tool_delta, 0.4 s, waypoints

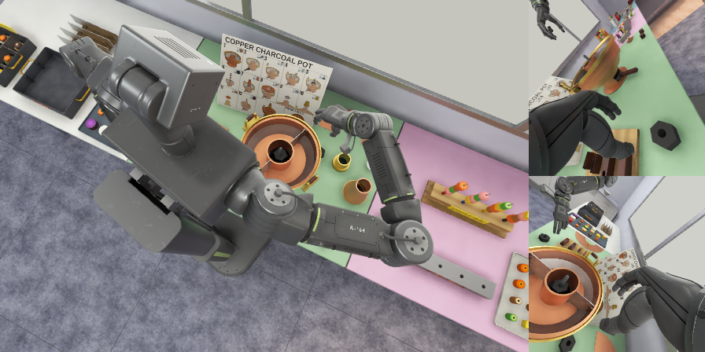R 186 895 399, -6 100 6, -69 -9 72, 47, tips 13 9 105, 20 69 106, 5 69 106, -8 34 55, -18 33 50. L -286 1123 371, 9 99 9, -100 9 -3, 48, tips 12 -9 105, 20 -70 106, 5 -70 106, -8 -33 55, -18 -32 50. Base. Camera 1228, 0 96 26, 100 0 0

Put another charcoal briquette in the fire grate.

R500500500500500499501t500500500i500500500m500500500r500500499l500500500 L540517540499499493501t500501500i500500500m500500500r500500500l500500500 B500500500
